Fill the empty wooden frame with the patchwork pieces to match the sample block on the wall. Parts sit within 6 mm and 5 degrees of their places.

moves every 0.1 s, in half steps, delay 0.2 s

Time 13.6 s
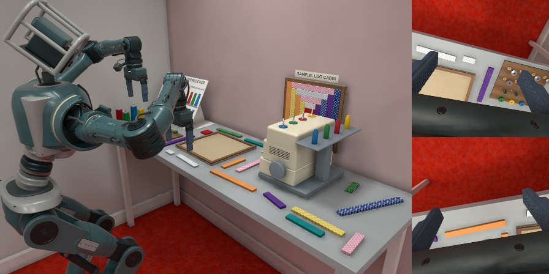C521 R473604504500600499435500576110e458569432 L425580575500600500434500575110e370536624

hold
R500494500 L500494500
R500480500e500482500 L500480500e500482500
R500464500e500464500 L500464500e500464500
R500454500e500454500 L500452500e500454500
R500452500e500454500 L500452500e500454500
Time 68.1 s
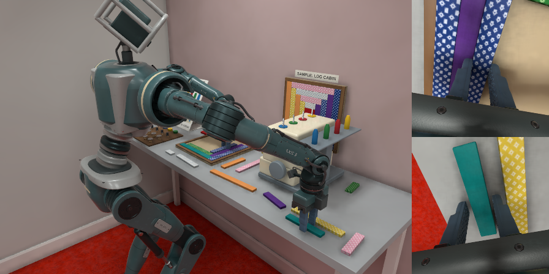C521 R570651447500600500579500562033e506558430 L518646593499600500438500578023e460565632

L502500501
R500498500 L502498501
R500486500 L500486500
R497474503500498500500 L500474500
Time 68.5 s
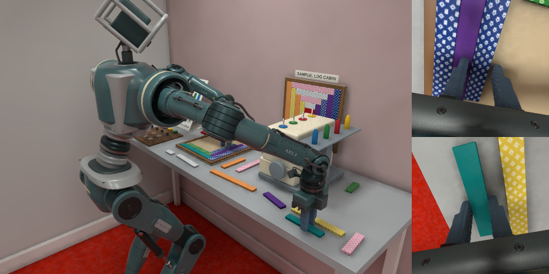C521 R570651447500600500579500562023e506558430 L518646593499600500438500578032e460565632

R483466519500488500500 L495464502500502500500
R466462540500476500500e471494486 L488460504500504500500e492468514
R448464567502460501500e469494485 L477456508500506500500
R435470590501444503500e480492492 L468452509500510500500
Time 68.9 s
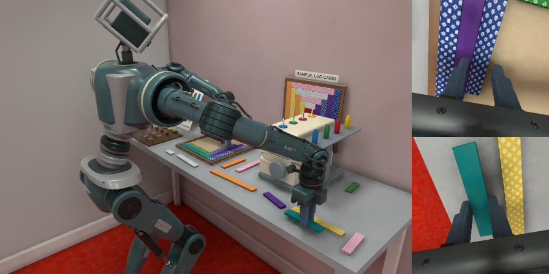C521 R568645450500600500575500566023e502557428 L517640593499600500438500579032e458561634

R430474601501436503500e489496495 L461448512500512500500
R431478606501434503500e502500501 L455446514500514500500
R431482604501434503500e513506505 L450446516500516500500
R433484604499434502500 L450448516500516500500
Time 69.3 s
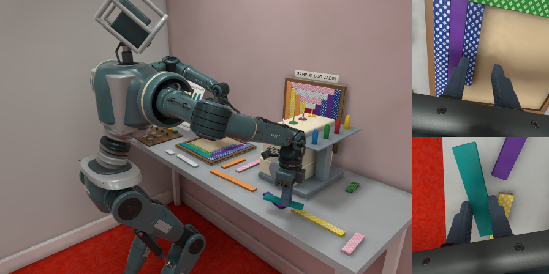C521 R554639469499600500542500591023e499556426 L510630596500600500444500583032e452553640

R435484605499434502500 L451450514500516500500
R438486604501434503500 L451448514499516502500
R440486605501432503500 L452448517501514503500
R441486606499434502500 L453448515502514501500
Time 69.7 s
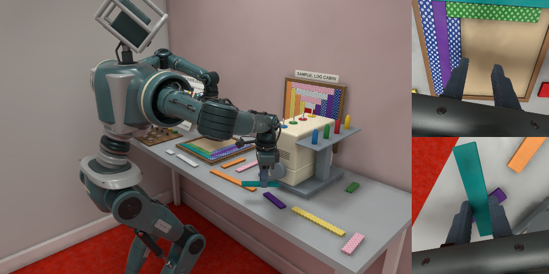C521 R540635492498600499493501600023e507558430 L499618599500600500455500589032e442546647

R442488608499434502500 L453446513500514500500
R444488609499434502500 L453446515500514500500
R446488610499434502500e590534608 L453446515499514502500e452470517
R449488609498434499500e583526623 L453446513499514502500
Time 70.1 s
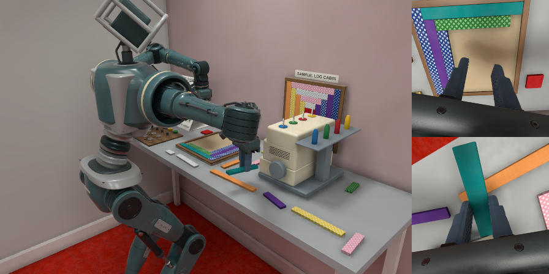C521 R528633513497600498451500587023e520564440 L490608602500600500464500593032e435542651

R450490611498434499500 L455444514500514500500
R451492614499434502500 L456444512500514500500
R452492617499434502500 L454444511500514500500
R452492617500434500500 L454444511502514501500
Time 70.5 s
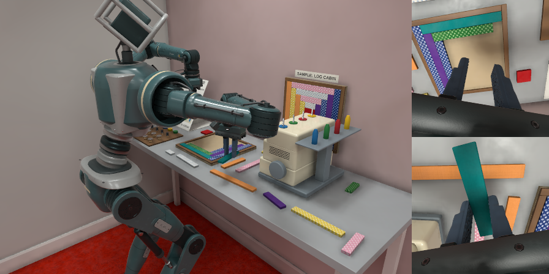C521 R516630540498600495412501548023e541572474 L479594605500600500475500597032e422535655

R452494617500434500500 L454444511502512501500
R452498617502434501500e493500642 L455444510499512502500e455480503
R453502619502434501500e482496633 L455444510499512502500e454482501
R453506619503434499500e470498626 L455444510500512500500e457486500
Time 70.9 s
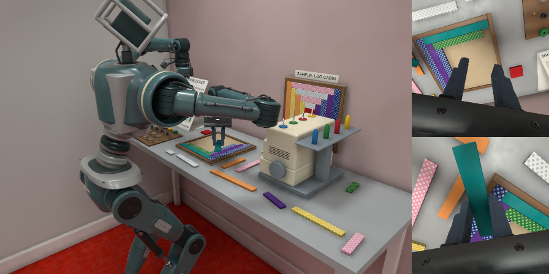C521 R505629565500600494400500500023e544574507 L469582607500600500485500599032e412531656

R454514613504438502500e461504610 L458448508500510500500e459490500
R457524605506444502500 L459452509500510500500e463492500
R465538581507456503500 L462462508e468496500
R473544556507470503500 L467472506499504502500e472496499
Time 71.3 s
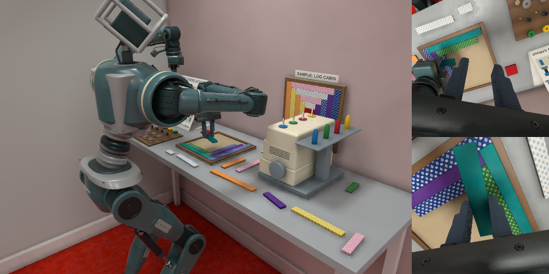C521 R496630587502600496409500459023e538574527 L461572609501600500492500600032e404529657

R485530526506484502500 L481484503
R497512507
R500502500
hold
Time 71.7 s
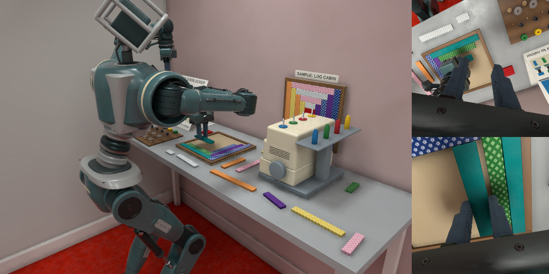C521 R490637599500600500422500438023e532577537 L454565610500600500496500600032e398528657

R500504500
R497522501497502501500
R495540502
R496538500497502501500
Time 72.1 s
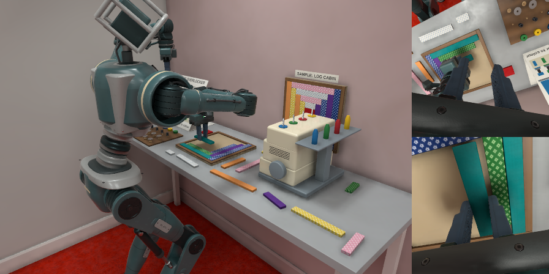C521 R490638600500600500422500438023e532579537 L454565610500600500496500600032e398528657

R498526499
R499516497
R500510496
R502504490
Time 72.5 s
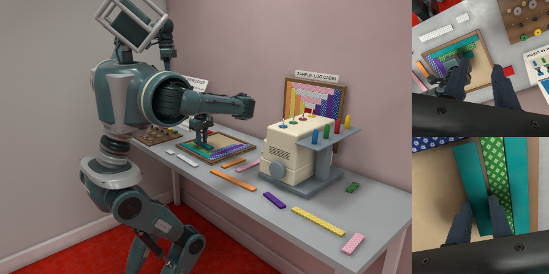C521 R489645600499600499421499439023e531582537 L454565610500600500496500600032e398528657

R502500486
R500500489
R500500494
hold
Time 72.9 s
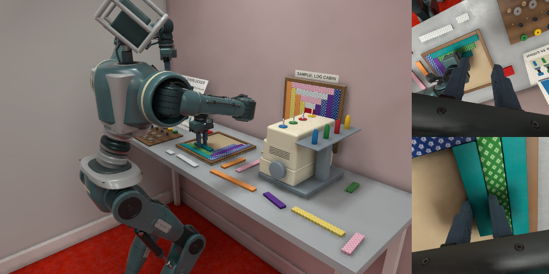C521 R489646598499600499421499439023e532582536 L454565610500600500496500600032e398528657

hold
hold
R500500500500500500500
hold
hold
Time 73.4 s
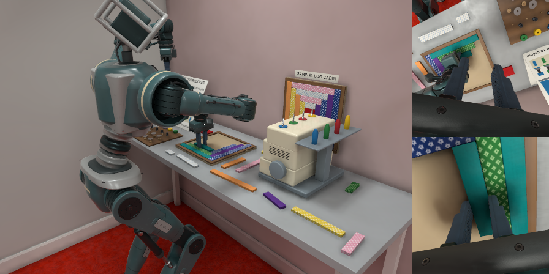C521 R489646598499600500421499439023e532582535 L454565610500600500496500600032e398528657

hold
R501500498500500500510
R501500498500500500509
R500500500
hold
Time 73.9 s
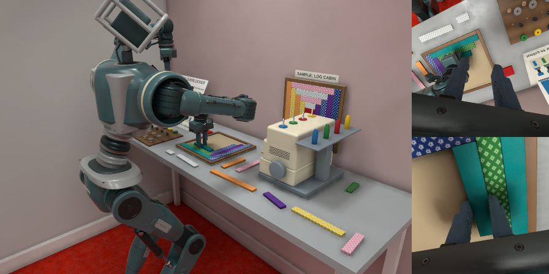C521 R489646597499600500421499439032e532582535 L454565610500600500496500600032e398528657

hold
R500488500
R500474500
R502456490500502500500
R504444476500504500500
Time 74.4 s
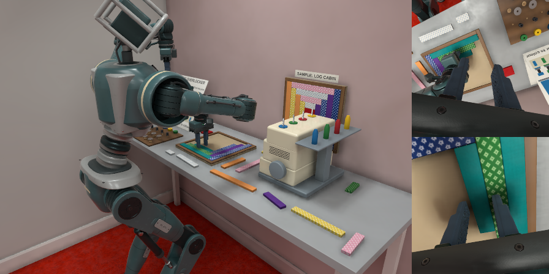C521 R489645597499600500421499439032e532581535 L454565610500600500496500600032e398528657

R514430450500508500500
R527424424500512500500
R537432405500518500500
R543446395500520500500
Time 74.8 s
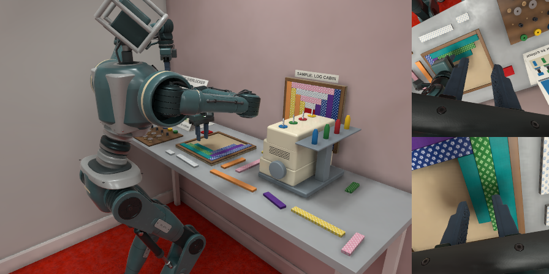C521 R491631590499600500419500442032e538575527 L454565611500600500496500600032e398528657

R549462391498522499500e532474381
R555474388498524499500e522476368
R557488387500526500500
R558498385499528502500
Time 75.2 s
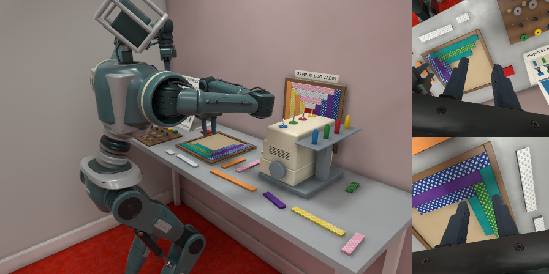C521 R501621568500600501411500455032e545569501 L454565610500600500496500600032e398529657

R556508385497530501500
R553514386497532501500
R550518384500532500500
R547520385500534500500
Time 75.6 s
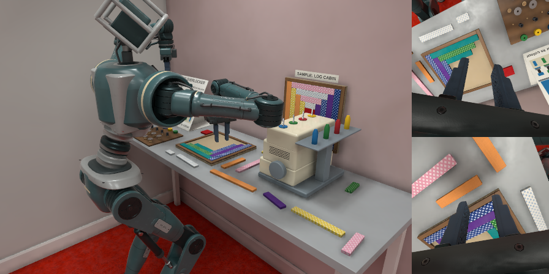C521 R514621543500600500403500475032e539568468 L454565610500600500496500600032e398529657

R543522384500536500500
R538524382500538500500
R536524381498538499500
R533522382498538499500e391466423
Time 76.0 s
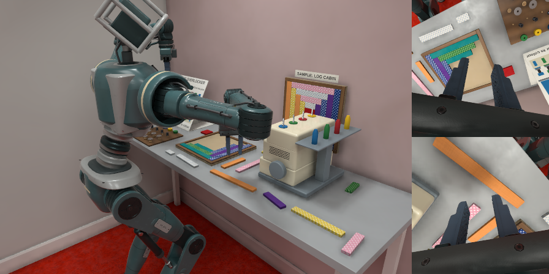C521 R523624521500600501400500497032e525565445 L454565610500600500496500600032e398529657

R533520382500536500500e390470437
R533518384500532500500e399470452
R529516397500524500500e420480469
R526510420500514500500e448486485
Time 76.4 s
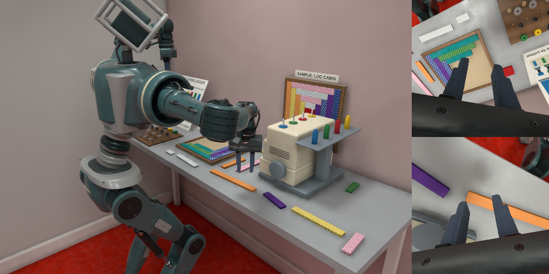C521 R530629495500600501403500525032e501557427 L454565610500600500496500600032e398528657

R517504453
R506500481498502499500
hold
hold
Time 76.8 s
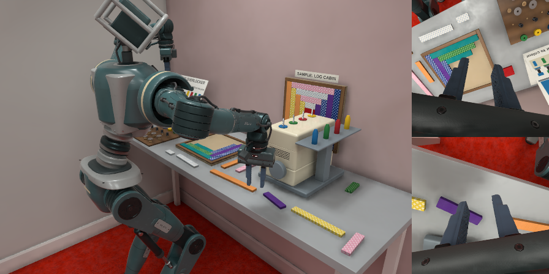C521 R536631478500600501407500536032e488554423 L454565610500600500496500600032e398529657

hold
hold
R501500503
hold
hold
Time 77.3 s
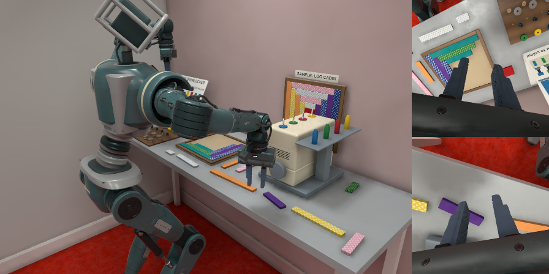C521 R536631477501600500407501537032e488553423 L454565610500600500496500600032e398529657

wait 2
B500497500
B501493500
L501500498 B502489500
B502485500
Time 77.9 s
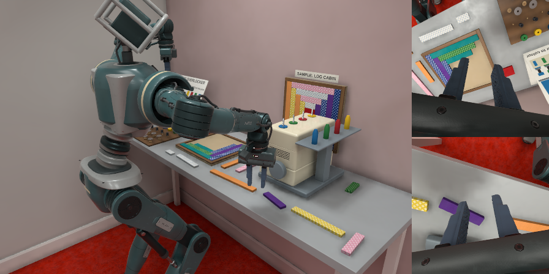C521 R537631477501600500407501537032e490553422 L455565610500600500496500600032e399529656

B503482500
B503478500
B504475500
B504472500
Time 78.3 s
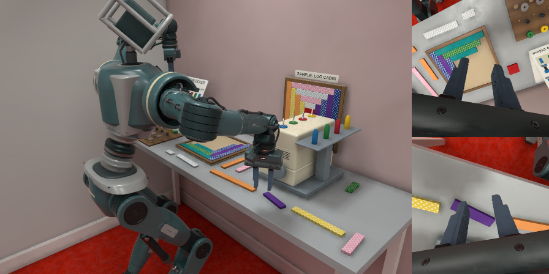C521 R542631471501600500407501537032e495553417 L461565604500600500496500600032e405529651

B505470500
B505467501
B505465501
B505464500
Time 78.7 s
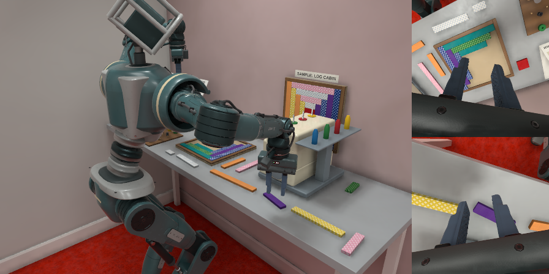C521 R551631464501600500407501537032e502553410 L469565597500600500496500600032e412529644

B505463500
B505462500
B506461500
B506462500
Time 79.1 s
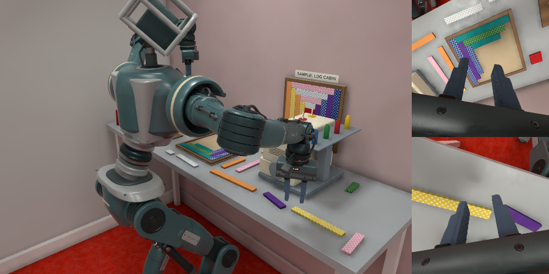C521 R564631451501600500407501536032e517553396 L482565584500600500495500600032e426529630

B506462500
B505462500
B505464500
B505466500
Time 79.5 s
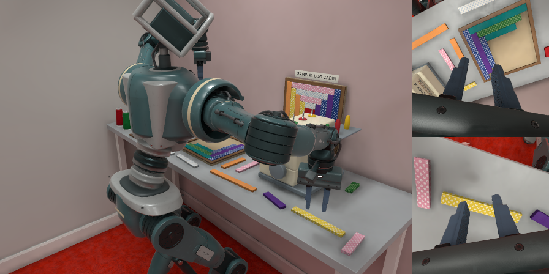C521 R576631440501600500407501536032e529553385 L494565573500600500495500600032e439529619

R499500502 B505468501
B504471501
B504474500
B504476500
